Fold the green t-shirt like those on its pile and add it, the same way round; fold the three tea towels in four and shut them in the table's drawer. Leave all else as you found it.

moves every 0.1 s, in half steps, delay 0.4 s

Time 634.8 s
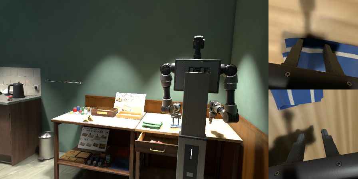C506 R702631722503595532524468592034e703591627 L622652760503599510596500472042e583591689

L500506500
hold
hold
L500506500500500500494
L500504500
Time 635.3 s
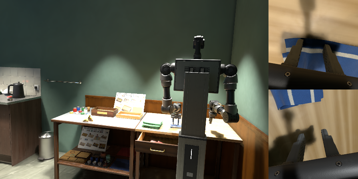C506 R702631722503595532524468592034e703591627 L622653760503599510596500472042e584591689

hold
L498504501501500502497
L498504501
hold
L498504501500500500496
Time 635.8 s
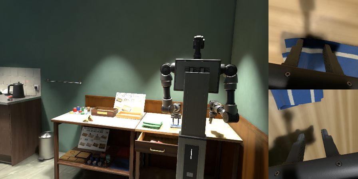C506 R702631721503595532524468592034e703591627 L622653760503599510596499472037e584591689

hold
L498506501
hold
L498504501501500502494
